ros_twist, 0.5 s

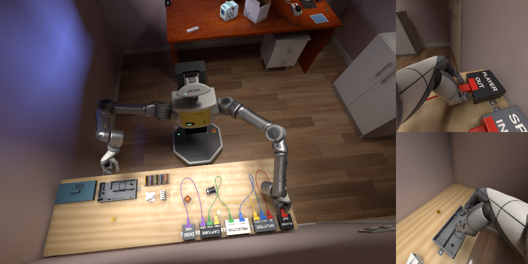R 472 -540 244, 55 15 -82, 25 -97 0, 12, tips 15 31 134, 16 71 136, 7 47 80, -11 44 71. L 794 499 32, 58 0 -82, 3 -100 2, 15, tips 15 -29 134, 16 -73 136, 7 -47 78, -11 -43 70. Base. Camera 816 -18 1335, -45 2 -89, 11 99 -3

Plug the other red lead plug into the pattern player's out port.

right_twist: {linear: {x: 0.000, y: 0.000, z: 0.000}, angular: {x: 0.00, y: 0.00, z: 0.00}}
right_gripper: {position: 0.012}
right_thumb: {thumb_x: 0.000, thumb_y: 0.000, thumb_z: 0.000}
right_index: {index_x: 0.000, index_y: 0.000, index_z: 0.000}
right_middle: {middle_x: 0.000, middle_y: 0.000, middle_z: 0.000}
right_ring: {ring_x: 0.000, ring_y: 0.000, ring_z: 0.000}
left_twist: {linear: {x: -0.037, y: -0.006, z: 0.107}, angular: {x: 0.00, y: 0.00, z: 0.00}}
left_gripper: {position: 0.015}
left_thumb: {thumb_x: 0.000, thumb_y: 0.000, thumb_z: 0.000}
left_index: {index_x: 0.000, index_y: 0.000, index_z: 0.000}
left_middle: {middle_x: 0.000, middle_y: 0.001, middle_z: 0.002}
left_ring: {ring_x: 0.000, ring_y: 0.000, ring_z: 0.002}
cmd_vel: {linear: {x: 0.000, y: 0.000}, angular: {z: 0.000}}
